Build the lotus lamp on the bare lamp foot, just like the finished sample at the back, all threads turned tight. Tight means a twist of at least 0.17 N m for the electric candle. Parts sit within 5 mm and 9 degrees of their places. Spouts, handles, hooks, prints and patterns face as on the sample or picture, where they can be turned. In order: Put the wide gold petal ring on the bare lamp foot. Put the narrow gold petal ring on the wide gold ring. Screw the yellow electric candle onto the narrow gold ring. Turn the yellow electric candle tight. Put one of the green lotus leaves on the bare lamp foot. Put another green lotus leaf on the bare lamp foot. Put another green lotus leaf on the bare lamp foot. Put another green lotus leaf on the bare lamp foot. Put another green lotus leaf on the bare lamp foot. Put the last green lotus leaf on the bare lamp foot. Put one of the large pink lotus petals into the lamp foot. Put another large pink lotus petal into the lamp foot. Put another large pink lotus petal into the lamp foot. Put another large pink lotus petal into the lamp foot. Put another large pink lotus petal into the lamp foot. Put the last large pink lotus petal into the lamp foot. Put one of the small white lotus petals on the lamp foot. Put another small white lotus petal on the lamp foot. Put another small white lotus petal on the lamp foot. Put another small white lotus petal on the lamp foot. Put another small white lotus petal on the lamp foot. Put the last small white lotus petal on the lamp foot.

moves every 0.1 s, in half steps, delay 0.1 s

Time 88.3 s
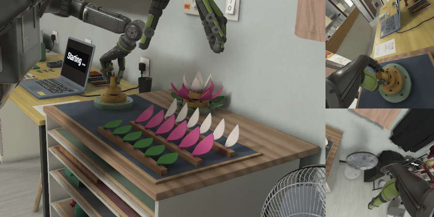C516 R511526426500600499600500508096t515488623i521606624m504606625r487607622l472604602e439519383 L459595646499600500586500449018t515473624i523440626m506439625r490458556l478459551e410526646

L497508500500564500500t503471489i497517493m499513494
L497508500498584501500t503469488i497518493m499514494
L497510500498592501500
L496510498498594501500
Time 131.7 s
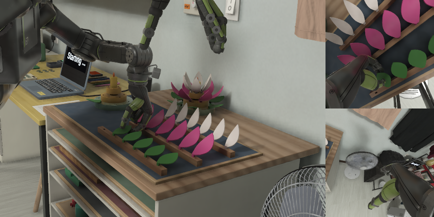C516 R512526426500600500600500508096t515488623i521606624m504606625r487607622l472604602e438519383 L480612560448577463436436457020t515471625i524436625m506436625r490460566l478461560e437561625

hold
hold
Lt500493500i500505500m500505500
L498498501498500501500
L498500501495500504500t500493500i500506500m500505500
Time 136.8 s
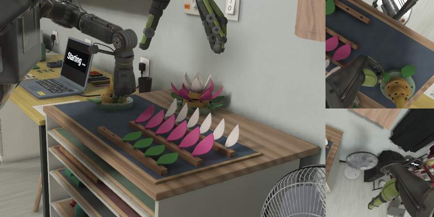C516 R512526426500600499600500508096t515488623i521606624m504606625r487607622l472604602e439519383 L465603620483565574485424563000t515459624i524448625m507447624r490457556l478458551e414536644

hold
hold
L498500501
L497504500
L496506501503500500500
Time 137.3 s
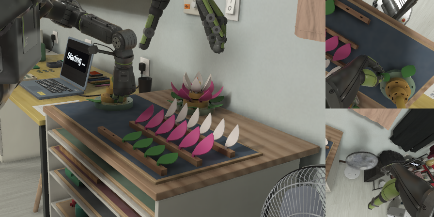C516 R512526426500600499600500508096t515488623i521606624m504606625r487607622l472604602e439519383 L465603620483565574485424563000t515459624i524448625m507447624r490457556l478458551e414535644

L497504502503502500500
L498504504
L498506504
L498506504497500500500
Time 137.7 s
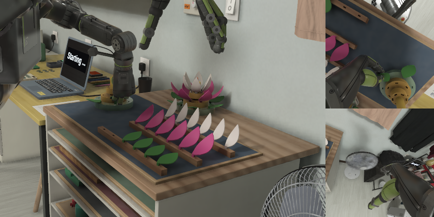C516 R512526426500600499600500508096t515488623i521606624m504606625r487607622l472604602e439519383 L464605620484564575485423562000t515459624i524448625m507447624r490457556l478458551e414536644

L500506503
L498506501492500499500
L499506498488500497500
L500504500490498497500
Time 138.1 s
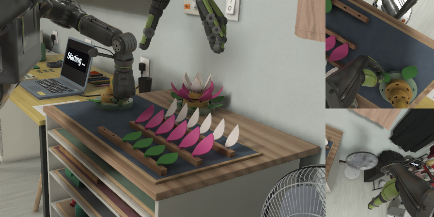C516 R512526426500600499600500508096t515488623i521606624m504606625r487607622l472604602e439519383 L465607620484568572485426566000t515459624i524448625m507447625r490457556l478458551e413536644

hold
hold
hold
L497498500
Lt502482493i498506498
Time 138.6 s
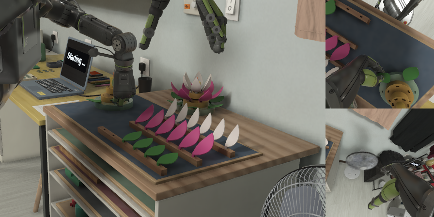C516 R512526426500600499600500508096t515488623i521606624m504606625r487607622l472604602e439519383 L465607620484570570484428568000t515459624i524448625m507447625r490457556l478458551e412535644

hold
hold
hold
L495498504481502494500t503478491i498509496m498509496
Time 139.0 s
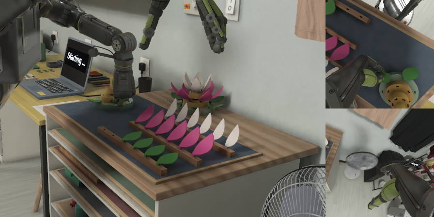C516 R512526426500600499600500508096t515488623i521606624m504606625r487607622l472604602e439519383 L465607620484570570484428568000t515459624i524447626m507447625r490457556l478458551e412535644

L494498505463502490500t505467482i496515492m498515492l500501501
L494498505464500492500t506462477i495519491m498518490
L497500502471498494500t506462477i495519491
L498504501474498495500i495520490m499518489l501500500
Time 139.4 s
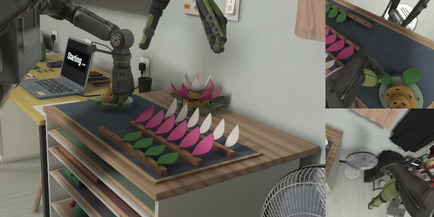C516 R511526426500600499600500508096t515488623i521606624m504606625r487607622l472604602e439519383 L464608621488583555482444580000t515457624i523447625m506446625r490457556l478459551e406528646

L499506498476500495500m498519489
L498508497486500498500m498520488
L499510496
L498512497
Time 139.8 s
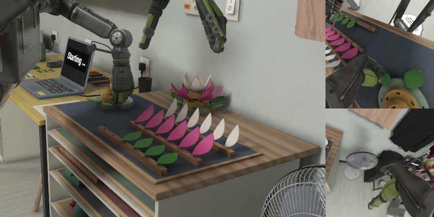C516 R511526426500600499600500508096t515488623i521606624m504606625r487607622l472604602e439519383 L464609621490590542479457588000t515457623i525447625m506446626r490457556l478459551e403525646

L498514497
L498514497
hold
L496512498
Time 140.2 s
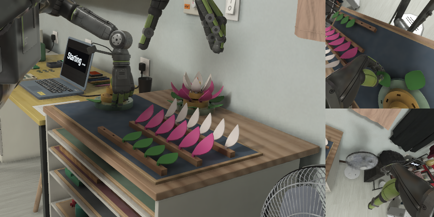C516 R511526426500600500600500508096t515488623i521606624m504606625r487607622l472604602e439519383 L464610620491590542479457588000t515457623i525445626m506445626r490457556l478459551e403526646

hold
hold
L496508501t505471485i495517492m499516490
L497506502t502490496i498506498m499506497
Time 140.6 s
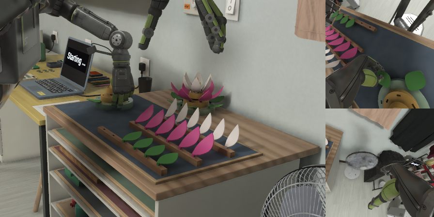C516 R511526426500600500600500508096t515488623i521606624m504606625r487607622l472604602e439519383 L464610620490590543479456587000t514457623i526445626m506445626r490457556l478459551e403526646

L498504501t500501500i499499500m502499500
L500500503t501503500i498497500m502497500
L500498503t501505500i500496499m501496499
L498496501t501513500i499489499m501490498r500501502l500501502
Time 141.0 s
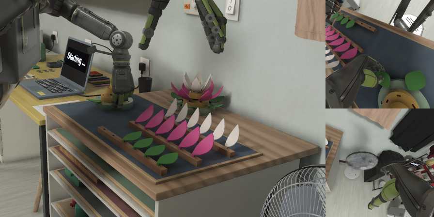C516 R511526426500600499600500508096t515488623i521606624m504606625r487607622l472604602e439519383 L464610620490590542480457588002t514459623i527442626m506443627r490457556l478459551e403526646

L501494494503500500500t501514501i499490499r500502506l500502505
L504490482508500501500t501509501i497496500m500496500r500502506l500501504
L508478467518496504500t500502500i498501500m500501500r500500502
L512466459525492506500t500498500i499503500r500500502l501500502
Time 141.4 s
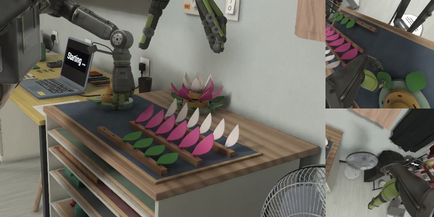C516 R511526426500600499600500508096t515488623i521606624m504606625r487607622l472604602e439519383 L465609618490589544480455587024t515472624i525433625m507434625r490459561l478460555e404527646

L514466459522486506500r500500502
L517474462515478504500e547526490
L520484460508468501500r500500502l500500502
L525490454503458500500r500500502
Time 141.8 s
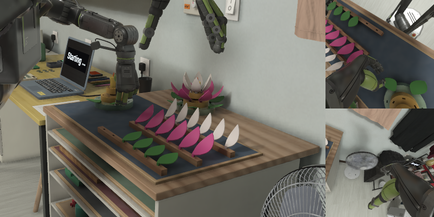C516 R512526426500600499600500508096t515488623i521606624m504606625r487607622l472604602e439519383 L468603610480581555473442577020t515471624i524436625m507435625r490459563l478460557e413533644

L529492446501448502500
L533490438503440500500r500500501
L537490430503432500500l501501501
L542490426501426502500
